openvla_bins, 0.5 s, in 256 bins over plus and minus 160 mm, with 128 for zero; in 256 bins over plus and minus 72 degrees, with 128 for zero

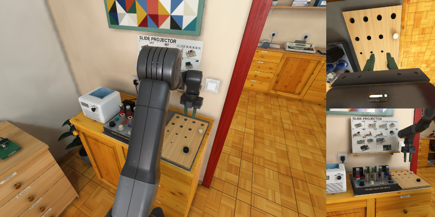R 149 38 862, -1 82 58, 89 27 -37, 34. Base. Camera 689, 0 -81 -58

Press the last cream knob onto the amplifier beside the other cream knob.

184 172 160 128 128 128 80 128 128 128
